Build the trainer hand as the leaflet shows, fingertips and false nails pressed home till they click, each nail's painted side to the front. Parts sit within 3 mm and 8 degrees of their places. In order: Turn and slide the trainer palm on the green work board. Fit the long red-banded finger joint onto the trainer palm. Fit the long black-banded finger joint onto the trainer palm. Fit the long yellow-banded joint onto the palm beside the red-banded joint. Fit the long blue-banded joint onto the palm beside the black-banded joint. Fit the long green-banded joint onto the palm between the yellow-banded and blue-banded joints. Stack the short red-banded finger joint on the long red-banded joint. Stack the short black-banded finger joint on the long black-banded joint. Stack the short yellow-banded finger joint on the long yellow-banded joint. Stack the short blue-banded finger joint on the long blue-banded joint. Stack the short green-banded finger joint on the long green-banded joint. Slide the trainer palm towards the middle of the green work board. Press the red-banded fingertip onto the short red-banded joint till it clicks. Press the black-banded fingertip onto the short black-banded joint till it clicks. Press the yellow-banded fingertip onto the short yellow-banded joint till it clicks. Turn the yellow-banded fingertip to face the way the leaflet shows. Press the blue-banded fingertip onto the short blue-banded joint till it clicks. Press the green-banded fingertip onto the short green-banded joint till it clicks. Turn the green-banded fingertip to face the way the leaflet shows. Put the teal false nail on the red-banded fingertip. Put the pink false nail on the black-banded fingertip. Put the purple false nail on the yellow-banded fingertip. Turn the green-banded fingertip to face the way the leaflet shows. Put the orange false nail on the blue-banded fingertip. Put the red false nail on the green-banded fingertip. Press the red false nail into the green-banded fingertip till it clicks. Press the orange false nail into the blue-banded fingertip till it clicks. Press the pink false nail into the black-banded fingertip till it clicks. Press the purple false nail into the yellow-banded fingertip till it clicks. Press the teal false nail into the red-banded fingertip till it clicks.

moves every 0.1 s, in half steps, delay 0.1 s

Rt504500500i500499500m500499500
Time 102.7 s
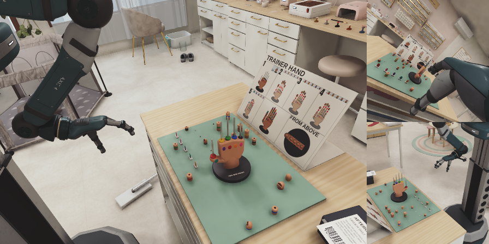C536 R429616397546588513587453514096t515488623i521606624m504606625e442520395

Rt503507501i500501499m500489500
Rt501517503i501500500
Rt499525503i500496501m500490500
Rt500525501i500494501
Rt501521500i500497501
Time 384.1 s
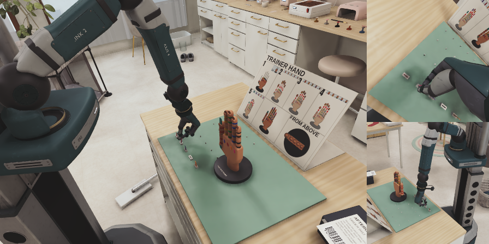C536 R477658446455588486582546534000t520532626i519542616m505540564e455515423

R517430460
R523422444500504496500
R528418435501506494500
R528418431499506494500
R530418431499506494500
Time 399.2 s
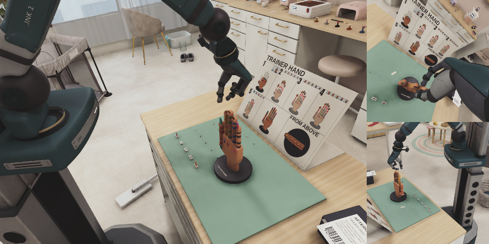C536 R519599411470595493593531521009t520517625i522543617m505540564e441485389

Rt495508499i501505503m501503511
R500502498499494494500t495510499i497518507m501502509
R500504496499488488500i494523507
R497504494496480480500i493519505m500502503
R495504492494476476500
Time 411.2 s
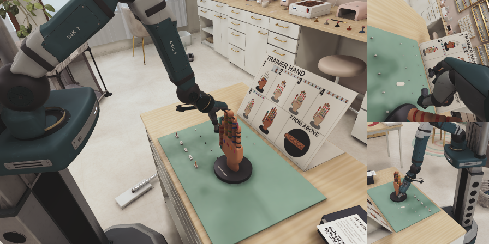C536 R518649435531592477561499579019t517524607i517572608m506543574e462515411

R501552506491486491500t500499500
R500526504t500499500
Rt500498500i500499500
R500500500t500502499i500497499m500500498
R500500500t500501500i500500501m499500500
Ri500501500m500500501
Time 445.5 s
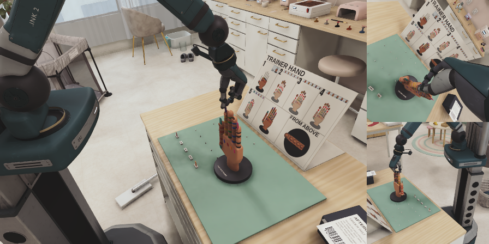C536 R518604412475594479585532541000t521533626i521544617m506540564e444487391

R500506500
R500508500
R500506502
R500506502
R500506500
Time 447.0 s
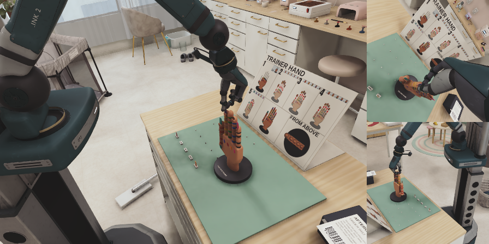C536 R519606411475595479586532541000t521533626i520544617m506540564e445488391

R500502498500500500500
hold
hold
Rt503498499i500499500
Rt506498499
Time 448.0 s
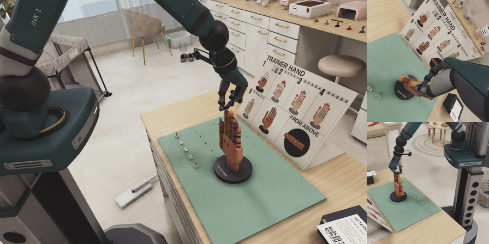C536 R519606411475595479586531541000t528527625i520543617m506540564e445488391

Rt495493500
Rt497494500
Rt498494500
Rt499493500
Rt499494500
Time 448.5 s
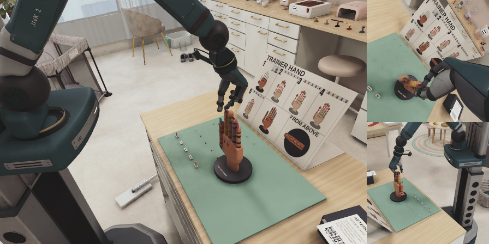C536 R519606411475595479586531541009t523517626i520543617m506540564e445488391

R500498500
R502488500t499498500
R502476502
R500466500t499501500
R500462500t499503499
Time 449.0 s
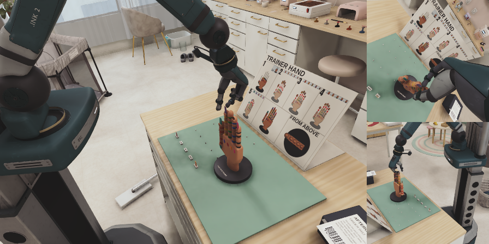C536 R519603411475595479586531541014t522512626i520543617m506540564e443487391

R500474500t499504499
hold
Rt499503500
hold
hold
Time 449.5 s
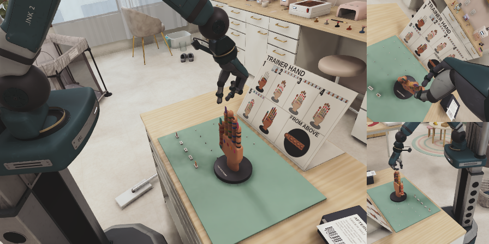C536 R519599411475595479586531541009t520518625i520543617m506540564e441485390

Rt499498500i500508505m500500501
Rt498488501i500527511m500501503
Rt497480500i500548510m501501505
Rt496477499i495550503m501502508
Rt497480497i496538496
Ri495519495m500502505
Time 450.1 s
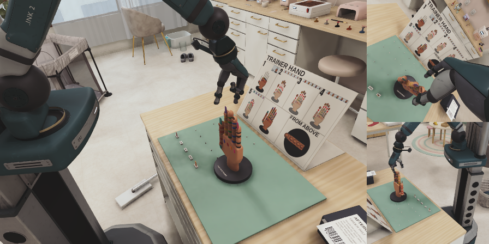C536 R519599411475595479586531541056t516496625i519593628m506541570e441485390

Rm500502503
hold
R500500498500502500500t500505501i500495501
R500500496504508496500t500511501i500489502
R499500494507514493500t500515501i500488501
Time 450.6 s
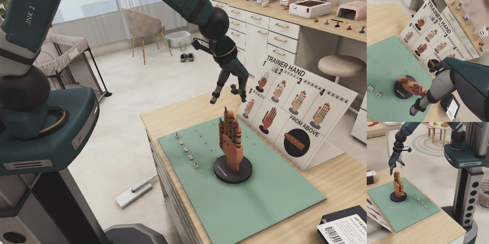C536 R519599411475595480586531540067t515491624i515602625m506544574e441485390

R499502492509522489500t500512500i500487500
R499504490513526487500t500511500i500489500
R499506486515530485500t500512500i500488500
R499504486517530484500t500514500i500487500
R499504486517530484500t500512500i500488500
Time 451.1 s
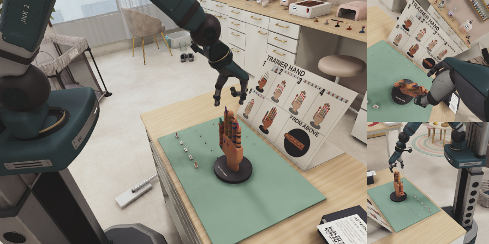C536 R519600409483598495596518522038t515510625i515583625m506544574e438483388

R499506486519530484500t500510500i500488500
R497506486519528484500t500508500i500493500
R497506488517526484500t500508500i500495500
R497504490515520489500t500503500i500496500
R499504492511516491500t500499500i500499500
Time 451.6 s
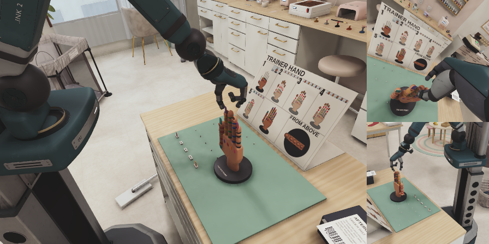C536 R519601407498599514600503499017t515525625i515569625m506544574e436481386

R499502494t500504499i500494499m500500499
Rt500501500i500499500m499500500
R500500500500500500500t500506499i500495499m500500499
Rt500509498i501492498m500500497
Rt499500500i500501500m500500501
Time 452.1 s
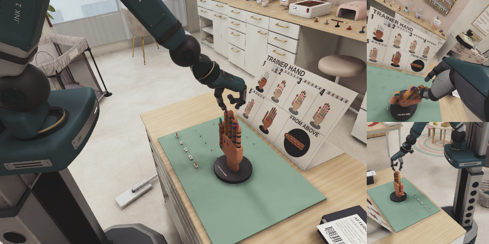C536 R519601406501598518600500494011t515528624i516565625m506544574e436481386

Rt500497501m500500501
hold
hold
R498512498t500499500
R498524498
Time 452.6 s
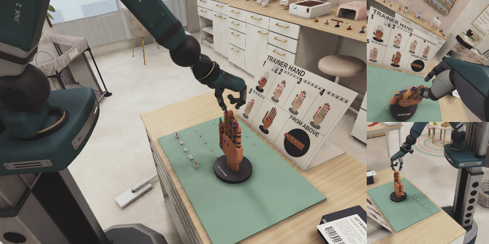C536 R519602406501598517600500494013t515527625i516566625m506544574e436482386

R500530498
R500528500
R498516500
hold
hold
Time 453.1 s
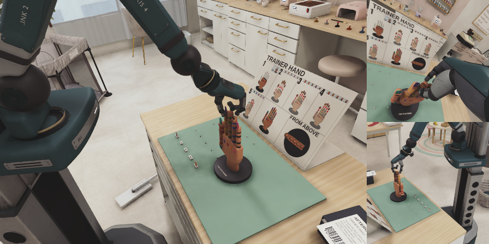C536 R519608406501598517600500494013t515527624i516566625m506544574e440484387

hold
Rt500506500i500496500
hold
hold
Rt500505500i500496500
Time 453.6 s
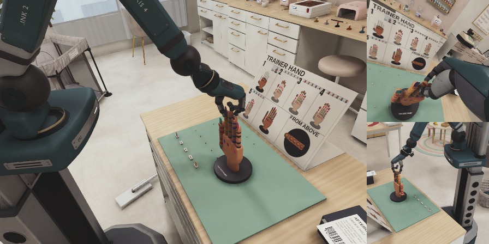C536 R519607406501598517600500494006t515532625i516563625m506544574e440484387

Rt500499500i500496500
Rt500504499i500497499
Rt501510497i501492497m500500497
Rt501516495i502487495
Ri502487495m500500497
Rt501515495i502486495m500500497
Rm500500497
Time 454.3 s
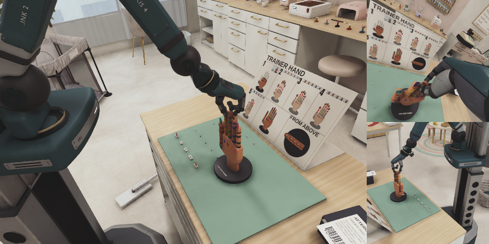C536 R519608406501598517600500494004t516534624i516561625m506544571e440484387

R502500500494492501500m500500497
R502498502488482499500m500500497
R502498504480472500500
R502498504476466498500m500500497
R502498504474462496500
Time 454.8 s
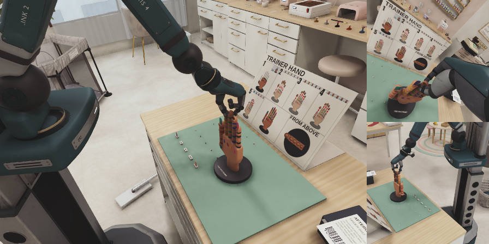C536 R519608406500600505599500512004t516534624i516561625m507544567e440484387

R501500506473460494500t500515495m500500497
R501500506473460492500
R498500504473460488500
R498500504473460486500m500501499
R498500504473460486500
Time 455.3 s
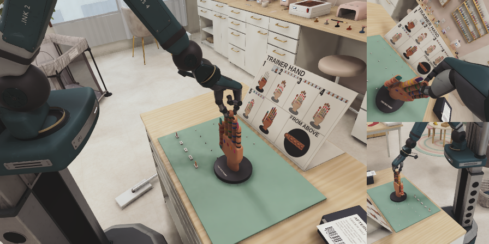C536 R519608407510598482589500546004t516534624i516561625m507544564e440484389

R498500502475462484500
R498500502476466482500
R498500502480472484500
R498500502487480487500
R500500500493490493500
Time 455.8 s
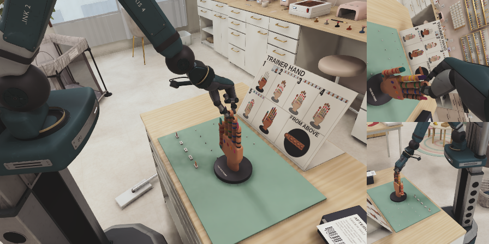C536 R519607407529590469573500568004t516534624i516561625m507545563e439484390

hold
hold
R502500500500500500500t499511497i502490497
Rt500504499i501496499
Rt500499500i500501500
Rt500497500i499503500
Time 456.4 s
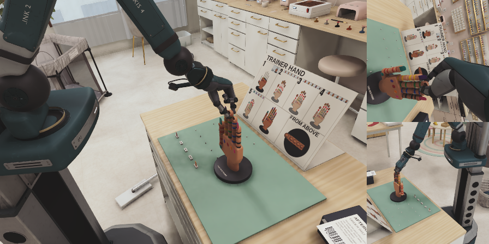C536 R519607407531590468572500569005t516533624i516561625m507545563e439484390

Rt500497500i499504500
Ri500503500
Ri500501500
Rt500498500m500500502
R500500500500502502500i500501500m500499506
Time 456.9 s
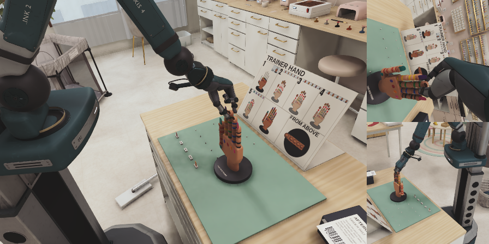C536 R519608407531590469572500569010t516529624i515565625m507545563e439484390

R502498498507510507500t499497500m500498507
R504498498515520513500t499498500m500499504
R504498498524532516500m500500502
R504498496526538518500m500500502
R504498496523534514500i500501501
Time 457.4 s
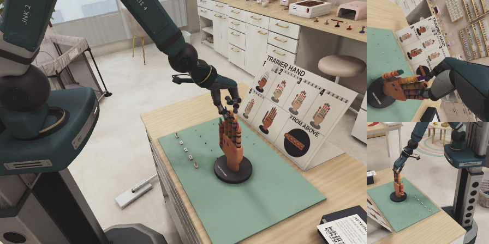C536 R519607407515596478585500553013t515527624i515566625m507543570e439484389

R504500496517526511500m499500502
R502500498510514505500m499500502
R500500500504506502500m500500502
Rm500500502
Rm500500502
